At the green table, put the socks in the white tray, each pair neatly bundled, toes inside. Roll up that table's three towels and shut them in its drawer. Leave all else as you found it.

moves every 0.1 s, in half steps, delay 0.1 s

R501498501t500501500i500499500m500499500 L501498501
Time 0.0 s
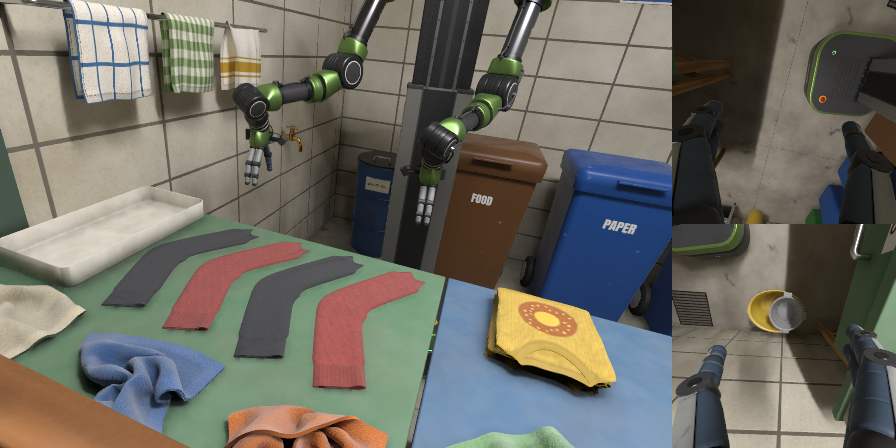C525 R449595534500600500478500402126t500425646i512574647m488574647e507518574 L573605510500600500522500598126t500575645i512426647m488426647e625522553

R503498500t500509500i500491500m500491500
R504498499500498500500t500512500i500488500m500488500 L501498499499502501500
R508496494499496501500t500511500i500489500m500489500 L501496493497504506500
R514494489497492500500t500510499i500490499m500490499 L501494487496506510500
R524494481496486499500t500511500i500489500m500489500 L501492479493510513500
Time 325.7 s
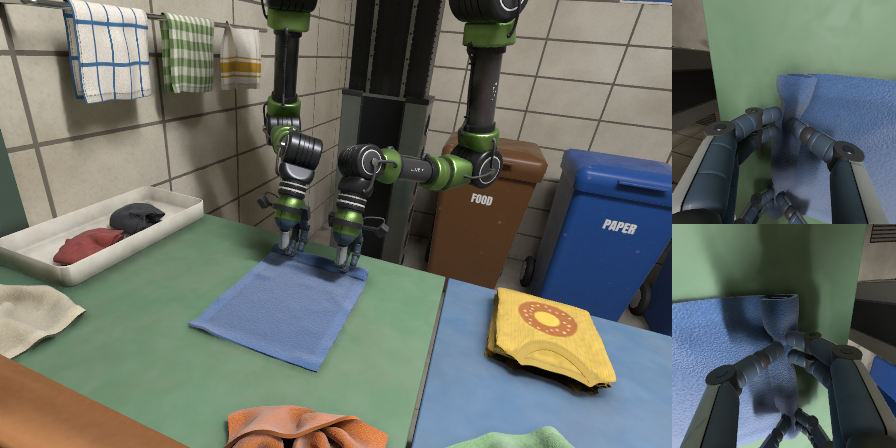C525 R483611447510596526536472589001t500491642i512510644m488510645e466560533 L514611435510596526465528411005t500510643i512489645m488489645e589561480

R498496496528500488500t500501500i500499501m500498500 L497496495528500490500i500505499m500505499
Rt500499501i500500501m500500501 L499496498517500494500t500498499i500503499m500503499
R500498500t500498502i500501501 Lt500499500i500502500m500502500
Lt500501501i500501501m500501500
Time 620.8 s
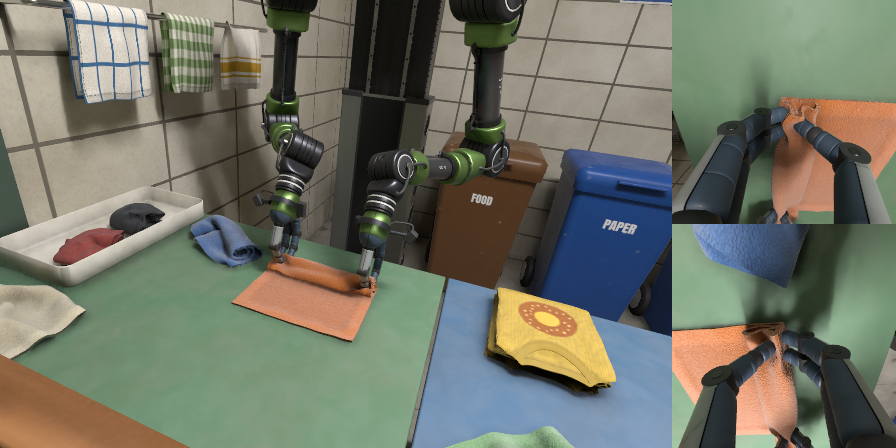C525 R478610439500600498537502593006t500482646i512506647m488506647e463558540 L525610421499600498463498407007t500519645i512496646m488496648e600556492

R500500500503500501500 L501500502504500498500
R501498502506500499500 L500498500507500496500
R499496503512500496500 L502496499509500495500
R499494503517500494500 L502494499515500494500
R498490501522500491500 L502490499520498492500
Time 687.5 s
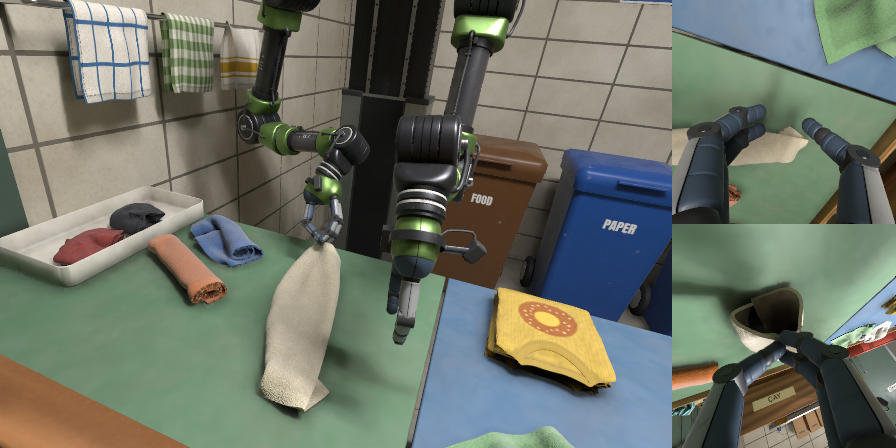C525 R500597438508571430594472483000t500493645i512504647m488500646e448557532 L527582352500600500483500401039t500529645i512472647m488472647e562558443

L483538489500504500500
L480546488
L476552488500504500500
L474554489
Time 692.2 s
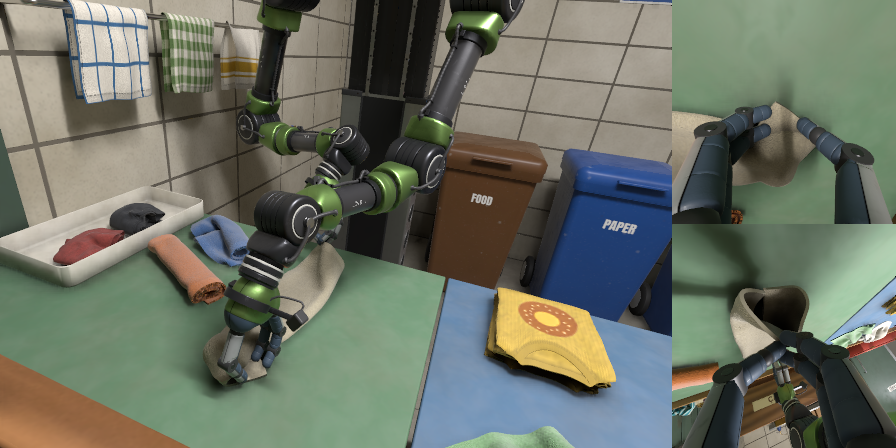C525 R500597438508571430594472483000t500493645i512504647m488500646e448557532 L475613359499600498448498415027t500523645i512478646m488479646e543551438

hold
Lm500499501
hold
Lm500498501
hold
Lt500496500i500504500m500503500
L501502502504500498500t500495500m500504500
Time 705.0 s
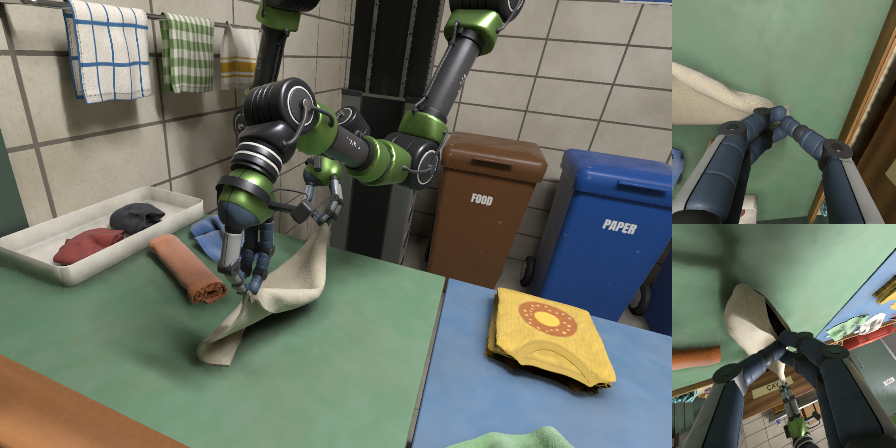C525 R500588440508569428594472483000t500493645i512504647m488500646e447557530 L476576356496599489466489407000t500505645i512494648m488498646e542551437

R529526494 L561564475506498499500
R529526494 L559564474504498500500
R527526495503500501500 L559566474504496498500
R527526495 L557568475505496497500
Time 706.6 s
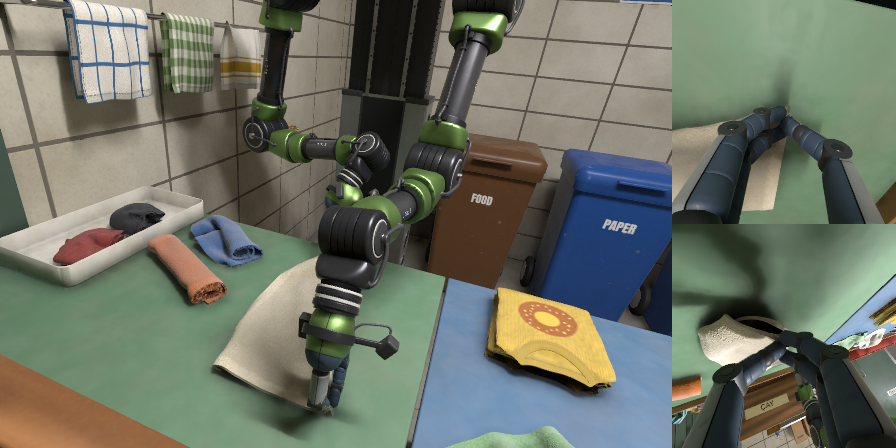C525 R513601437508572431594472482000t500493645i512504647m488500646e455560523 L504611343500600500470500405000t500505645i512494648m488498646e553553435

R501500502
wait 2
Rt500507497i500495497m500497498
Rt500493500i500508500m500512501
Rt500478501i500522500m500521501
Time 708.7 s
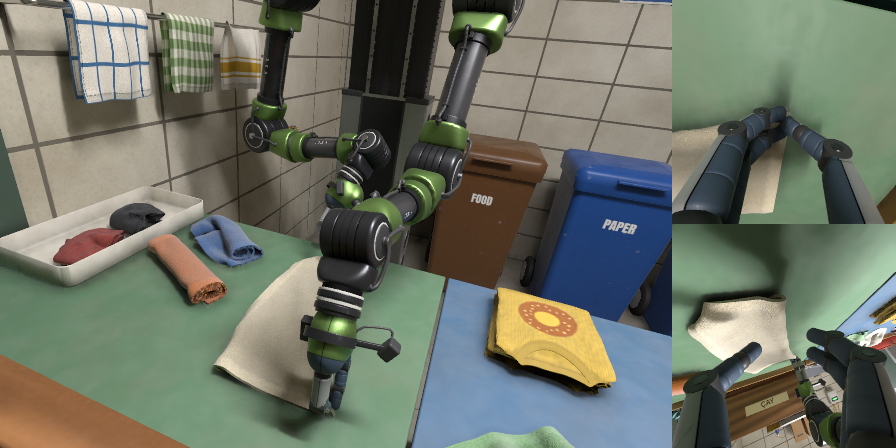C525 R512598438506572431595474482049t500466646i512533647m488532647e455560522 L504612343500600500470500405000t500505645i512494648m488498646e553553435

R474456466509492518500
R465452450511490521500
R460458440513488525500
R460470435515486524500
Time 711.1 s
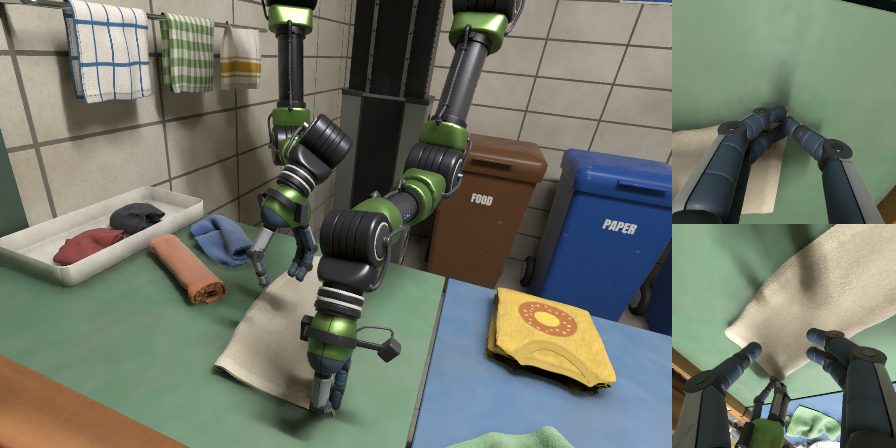C525 R481591385498599484569513572049t500466646i512533647m488532647e476559486 L504612343500600500470500405000t500505645i512494648m488498646e553553435

R472524429522462500500
R475526434520462499500
R477530442513462500500
R481532451509466500500
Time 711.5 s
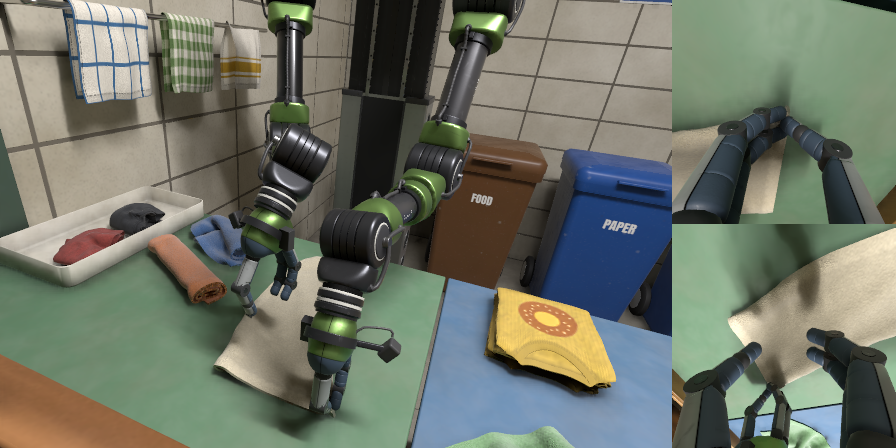C525 R477595373500600498552502586049t500466646i512533647m488532647e475554473 L504612343500600500470500405000t500505645i512494648m488498646e553553435

R484534461506470499500
R488534468504476498500
R491530478501480497500
R494526485499484498500
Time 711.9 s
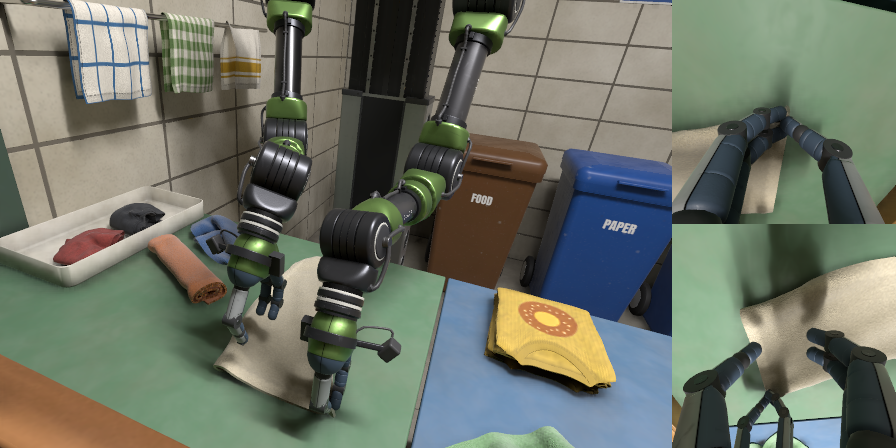C525 R475601366500600502537498593049t500466646i512533647m488532647e474552468 L504612343500600500470500405000t500505645i512494648m488498646e553553435

R495518491
R497512495500494500500
hold
hold
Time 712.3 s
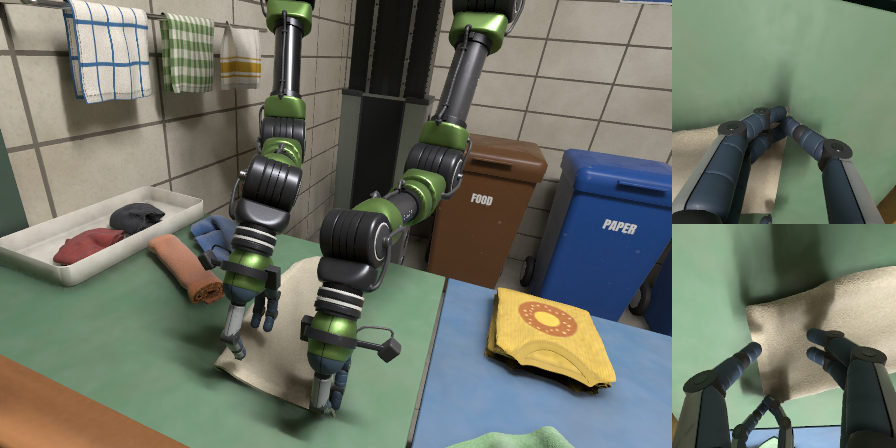C525 R474604364501600502531498595049t500466646i512533647m488532647e474551467 L504612343500600500470500405000t500505645i512494648m488498646e553553435

hold
hold
R502502499
R503506496
R506514495
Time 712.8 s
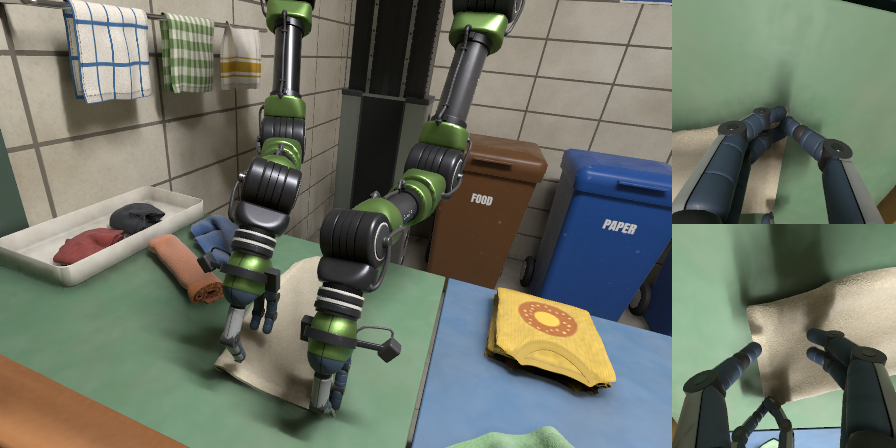C525 R474605364501600502531498595049t500466646i512533647m488532647e474551466 L504612343500600500470500405000t500505645i512494648m488498646e553553435

R508520494
R506526495
R505528497
R504528498502500499500
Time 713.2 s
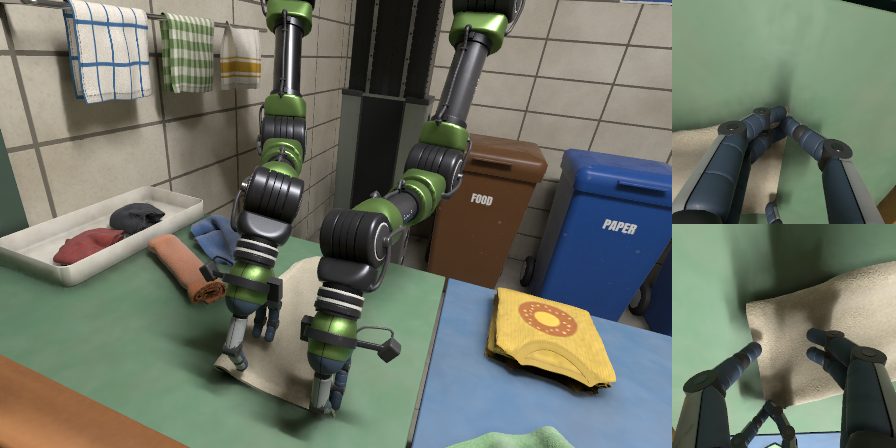C525 R475608363501600502531498595049t500466646i512533647m488532647e474550465 L504612343500600500470500405000t500505645i512494648m488498646e553553435

R503528501
R503524501
R501518502
hold
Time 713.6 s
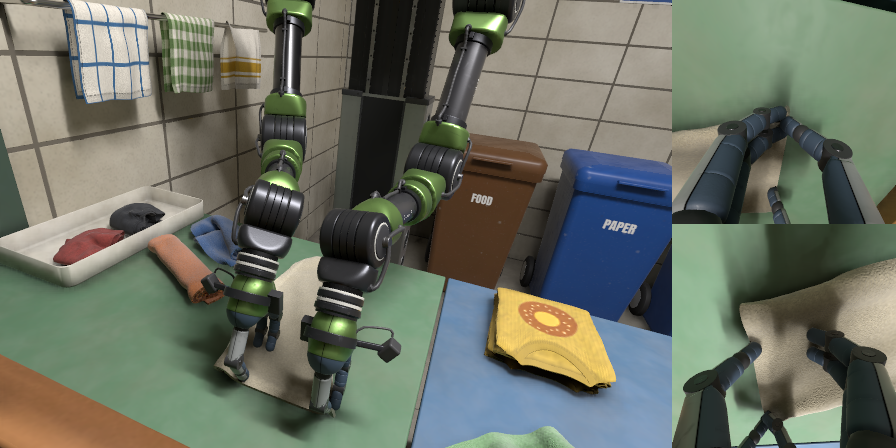C525 R476613363501600503531497595049t500466646i512533647m488532647e474550464 L504612343500600500470500405000t500505645i512494648m488498646e553553435

R499504503
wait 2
Rt500504500i500496500m500496500
Rt500505500i500495500m500495500
Rt500505500i500495500m500495500
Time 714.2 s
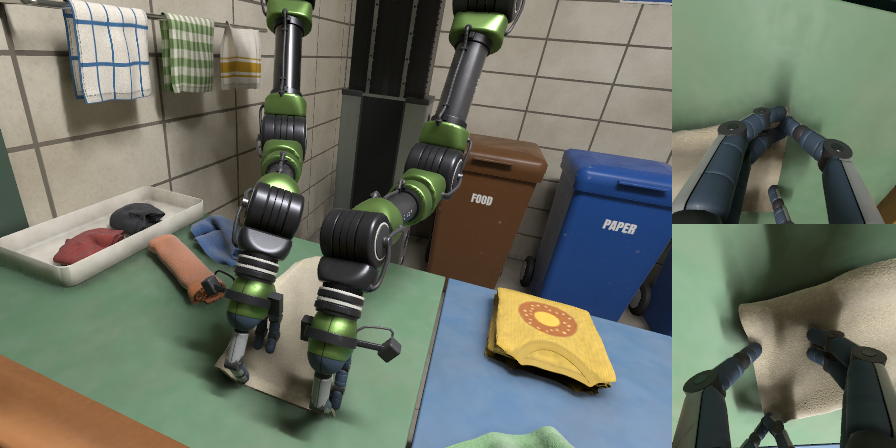C525 R476613362501600502531497595047t500468646i512532647m488531647e474550464 L504612343500600500470500405000t500505645i512494648m488498646e553553435

Rt500505500i500495500m500495500
Rt500505500i500495500m500495500
Rt500505500i500495500m500495500
Rt500505500i500494500m500495500
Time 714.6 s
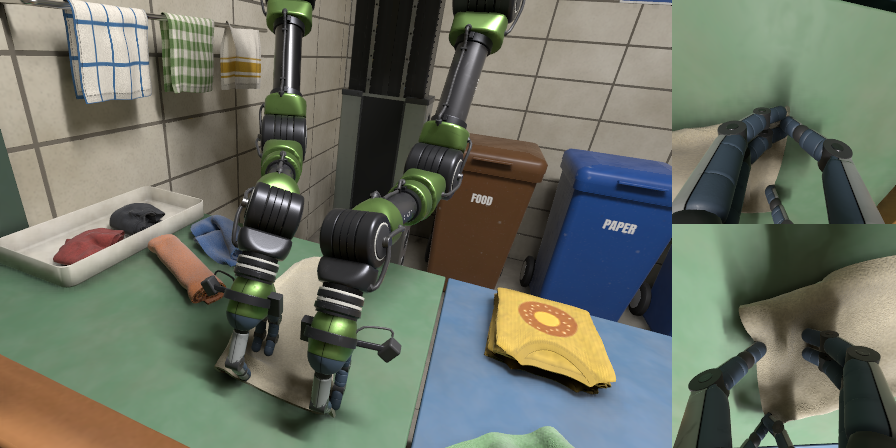C525 R476613362501600502531497595036t500473646i512526647m488526647e474550464 L504612343500600500470500405000t500505645i512494648m488498646e553553435

Rt500505500i500494500m500495500
Rt500505500i500494500m500495500
Rt500505500i500494500m500495500
Rt500505500i500494500m500495500
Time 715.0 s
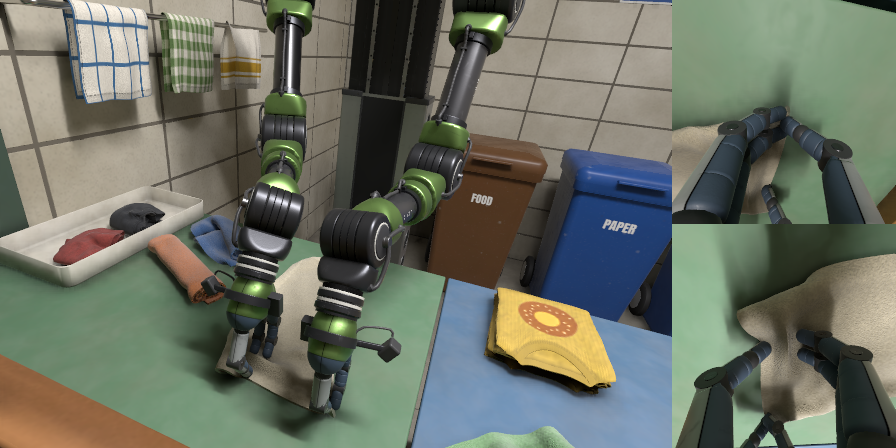C525 R476613362501600502531497595025t500479645i512520647m488521647e474550464 L504612343500600500470500405000t500505645i512494648m488498646e553553435

Rt500505500i500494500m500495500
Rt500505500i500494500m500495500
Rt500505500i500494500m500495500
Rt500505500i500494499m500495500
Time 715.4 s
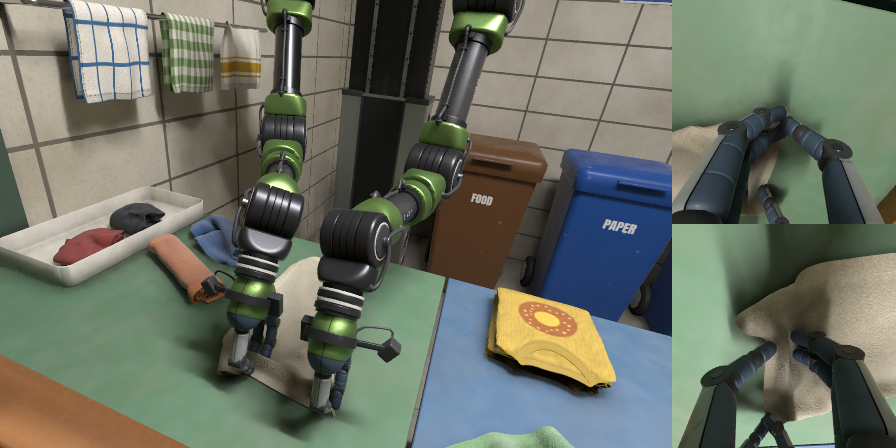C525 R476613362501600503531497595013t500484645i512514647m488515647e474550464 L504612343500600500470500405000t500505645i512494648m488498646e553553435

Rt500505500i500494499m500495500
Rt500505500i500494500m500495500
Rt500505500i500495500m500495500
Rt500505500i500494500m500494500
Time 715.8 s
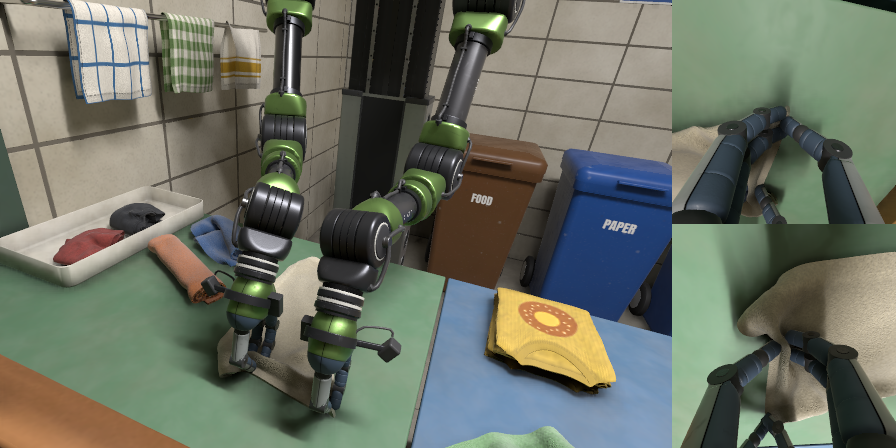C525 R476613362501600503531497595004t500489646i512510647m488511647e474550464 L504612343500600500470500405000t500505645i512494648m488498646e553553435

Rt500501499i500493499m500494499
Ri500495499m500493499
Ri500497499m500492499
hold
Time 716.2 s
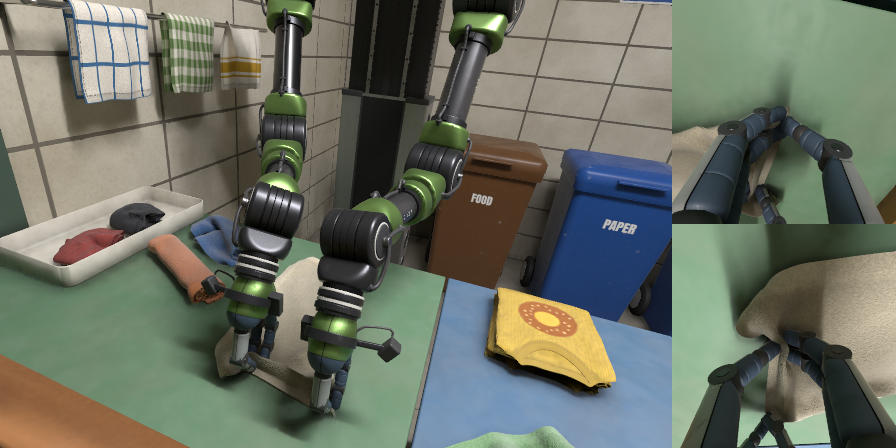C525 R476613363501600503531497595003t500487646i512507648m488507648e474550464 L504612343500600500470500405000t500505645i512494648m488498646e553553435

Rt500504498i500495498m500497498
Rt500508497i500492497m500494497
Rt500512495i500489495m500491495
Rt500514494i500489495m500490495
hold
Rt500513495
hold
Rm500490496
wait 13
R499500503 L501496502
R499496503 L499492503
R498488501498500501500 L500484504
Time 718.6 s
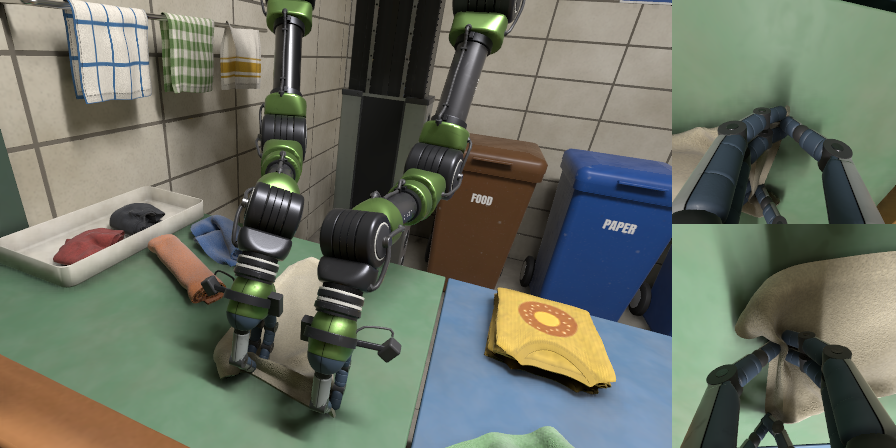C525 R476613362501600503531497595001t500488646i512506647m488506647e474550464 L504611343500600500470500405000t500505645i512494648m488498646e553553435

R496476502496500502500 L499474507
R494460501495500503500 L499458512498500501500
R493444499492500502500 L498442514496500502500
R492430497490500503500 L497426515495500503500
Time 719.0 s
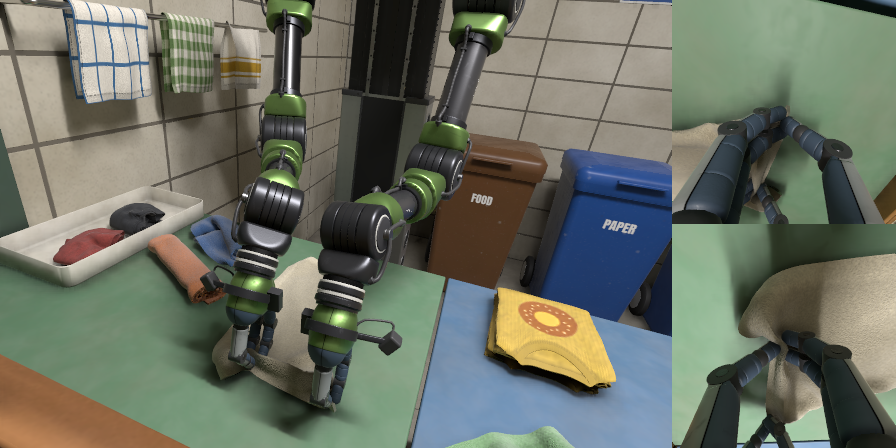C525 R475609362500600501531499595001t500488646i512506647m488506647e474550465 L504607344500600499470499405000t500505645i512494648m488498646e553554437

R491420500490500503500 L494414514492500502500
R489412501488500504500 L494406514492500502500
R489406501488500502500 L494404514491500505500
R488404502485500501500 L496400513490500507500
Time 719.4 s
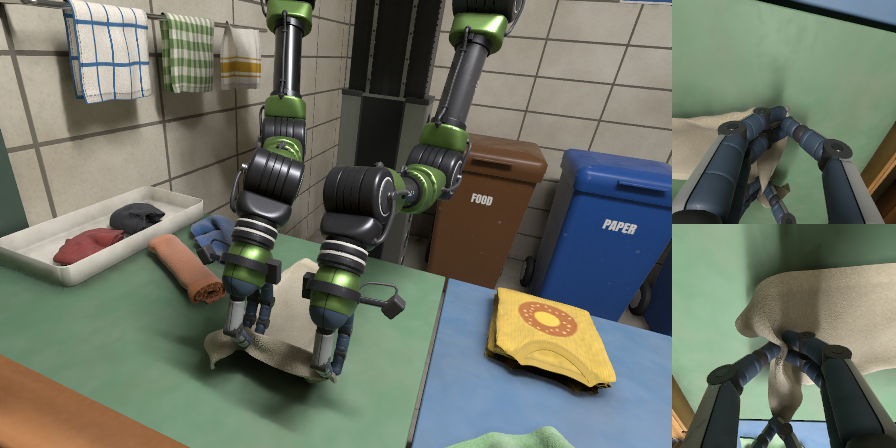C525 R473596362499600495531505595001t500488646i512506647m488506647e474552468 L503594346498600495470495405000t500505645i512494648m488498646e554555439

R488404504485500501500 L496400513488500508500
R489404506484502499500 L495398512487500509500
R491404505484502499500 L495400512487502509500
R492402502486502498500 L494400510487502509500
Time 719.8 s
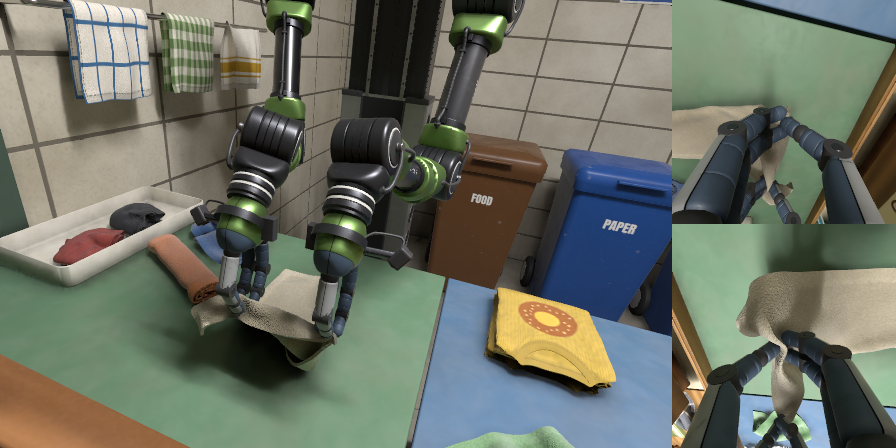C525 R472581362498599486531514594001t500488646i512506647m488506647e473552469 L502578348494599488470487405000t500505645i512494648m488498646e554555440

R492402502487500500500 L496400509487502509500
R494400501487500500500 L497398506488500508500
R494402501486500503500 L497398506488500508500
R494400501486500503500 L496398505488500506500
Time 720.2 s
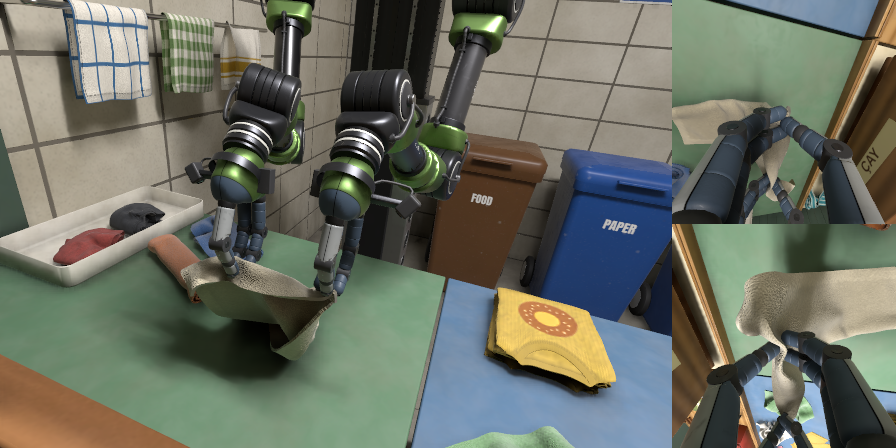C525 R470565361499598478531521593001t500487646i512506647m488506647e473552468 L501562348488598481470479407000t500505645i512494648m488498646e553554438

R494400501488500502500 L497400504488500506500
R496400502488502502500 L497400504489500506500
R496400500488502502500 L497400504489502506500
R496400500488500502500 L496400502489502506500
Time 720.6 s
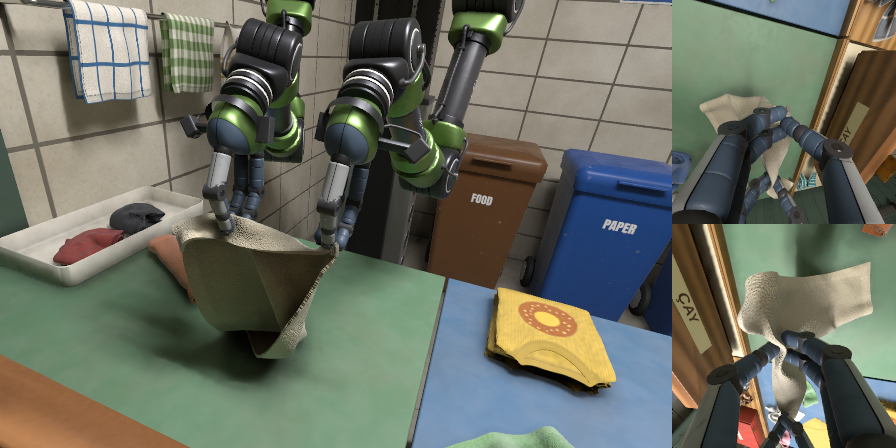C525 R469549361497596471532528591001t500487646i512506647m488505647e473550464 L501545349485596475471471409000t500505645i512494648m488498646e550552434

R496400500488500502500 L496398502489502506500
R496400500488500502500 L496400502489500506500
R497402499488500502500 L498404501489500506500
R498412501490500503500 L497412499491500505500
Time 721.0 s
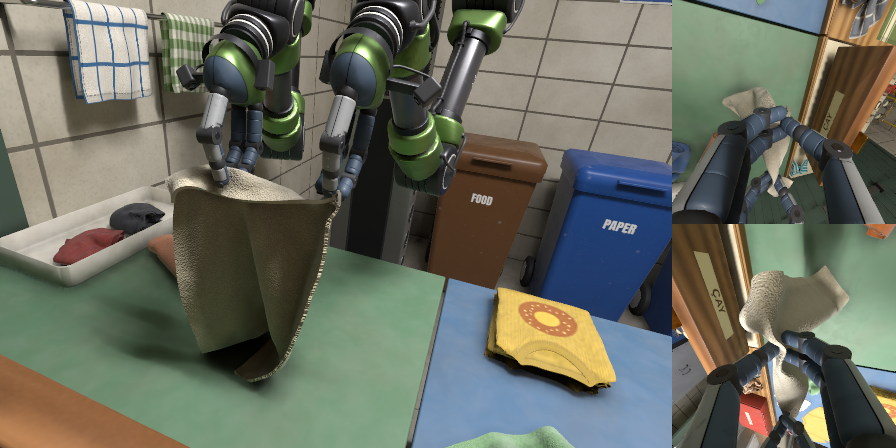C525 R469533360496593464531535588001t500487646i512506647m488505647e473546458 L500529348482593469471465411000t500505645i512494648m488498646e546548428

R498422501492500502500 L497422499491500505500
R500438500494500501500 L497436499
R500450500494500501500 L500452500494500501500
R501466502 L500466500
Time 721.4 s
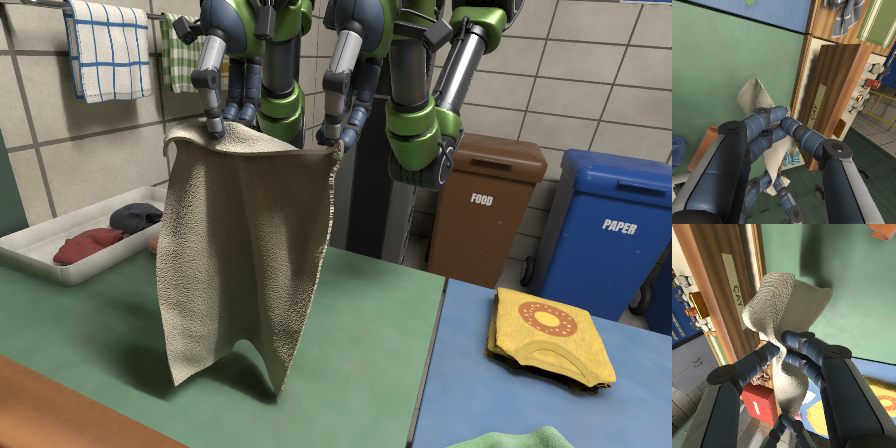C525 R468521360495592460531539587001t500487646i512506647m488505647e474542453 L500517348480592465472461412000t500505645i512494648m488498646e542544424

R499478503 L501480502
hold
L499494503
hold
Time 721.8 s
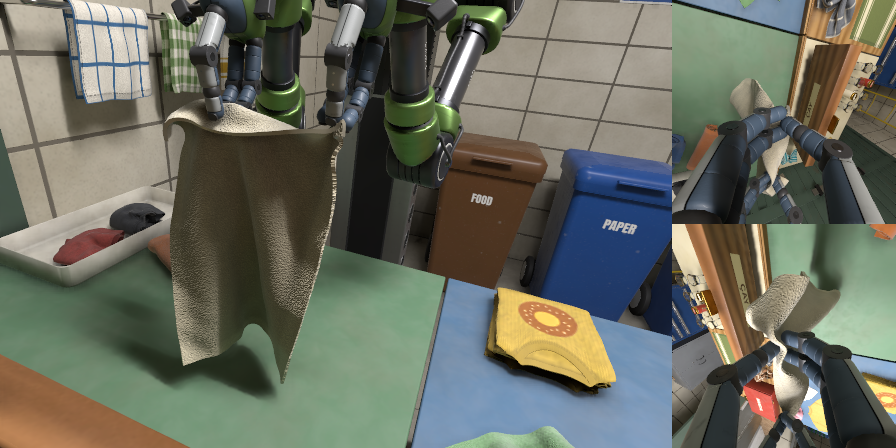C525 R468518360495591459531540586001t500487646i512506647m488505647e474541452 L500514347480591464472460413000t500505645i512494648m488498646e542543422

hold
hold
hold
hold
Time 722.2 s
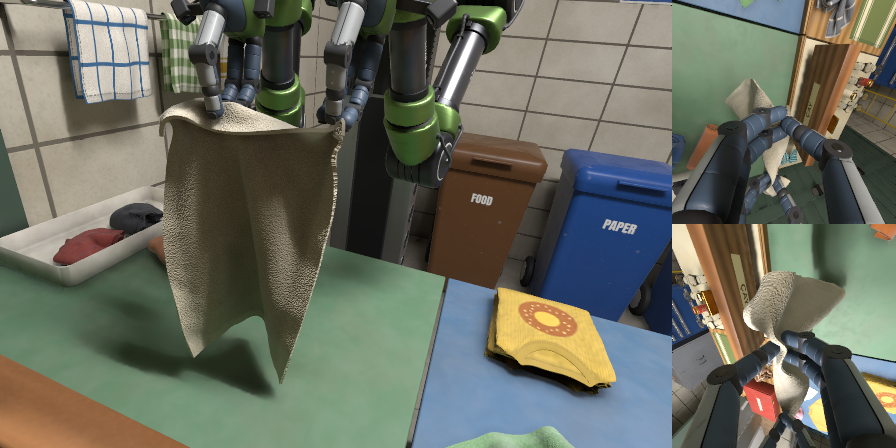C525 R468518360495591459531540586001t500487646i512506647m488505647e474541452 L499514347480591464472460413000t500505645i512494648m488498646e541543422

L499498503
hold
hold
hold
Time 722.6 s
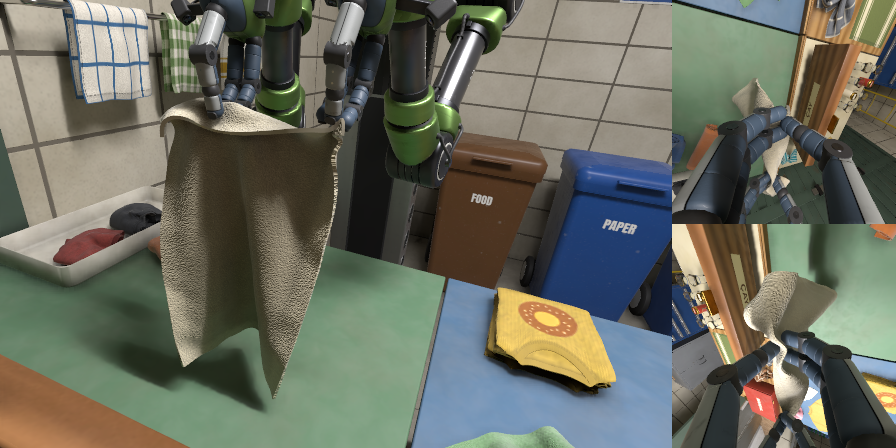C525 R468518360495591459531540586001t500487646i512506647m488505647e474541452 L499514347480591464472460413000t500505645i512494648m488498646e541542422

L500500504
hold
hold
R502500504 L499500503
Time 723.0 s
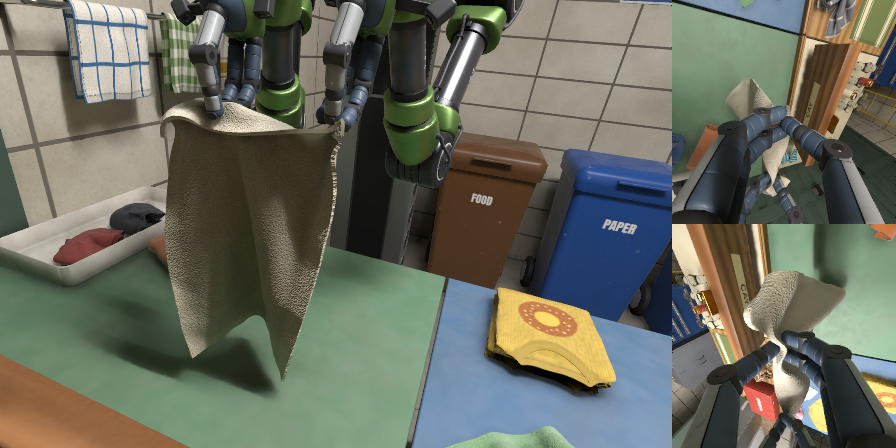C525 R468518360495591459531540586001t500487646i512506647m488505647e474541452 L499514348480591464472460413000t500505645i512494648m488498646e541543423

R502504504 L499504503
R502512504502502499500 L500512504502500499500
R501522506503502501500 L501520506504500498500
R503534510506502499500 L503532510505500497500
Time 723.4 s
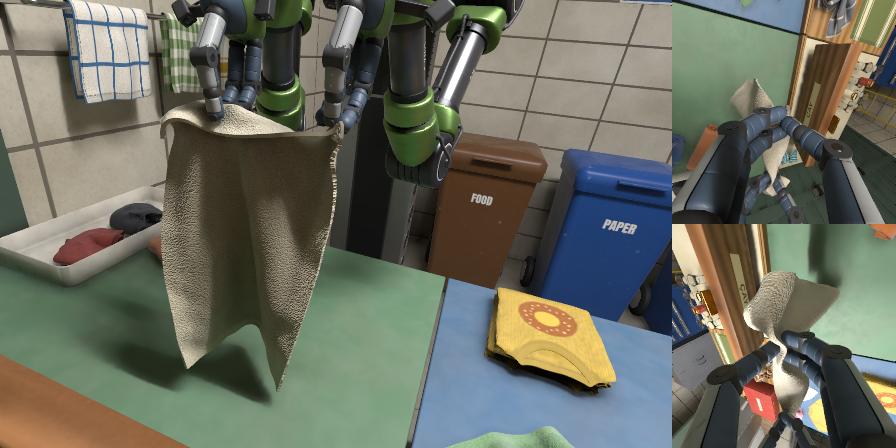C525 R468519360495591460531540586001t500487646i512506647m488505647e474542453 L499515348480591465472460413000t500505645i512494648m488498646e542543423

R504544516509500500500 L504542516507500496500
R507550521511500499500 L507552523509498495500
R511552530511500499500 L510554533509498495500
R518550547510500497500 L518552547511500494500
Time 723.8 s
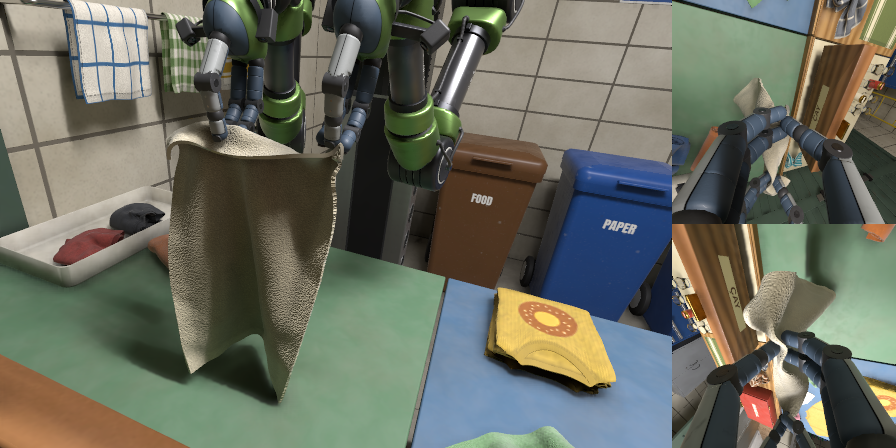C525 R469526362495593464532536588001t500487646i512506647m488505647e474545457 L500522350482593468472464411000t500505645i512494648m488498646e544547427

R524546564512500496500 L524546564512500496500
R532538583512500496500 L534540584512500496500
R535534594512500496500 L539536597512500496500
R540534599512500496500 L540536603512500496500
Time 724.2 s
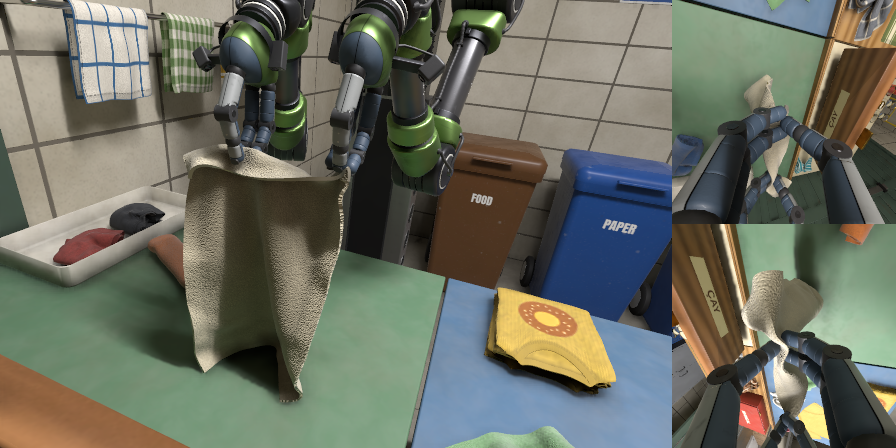C525 R473534372497595470532530590001t500487646i512506647m488505647e476550465 L504530360484595474471470409000t500505645i512494648m488498646e548552435

R540538599512500496500 L540540603512500496500
R537544593512500496500 L537546598512500496500
R533550586512500496500 L535554590512500496500
R532556583512500496500 L532560585512500496500
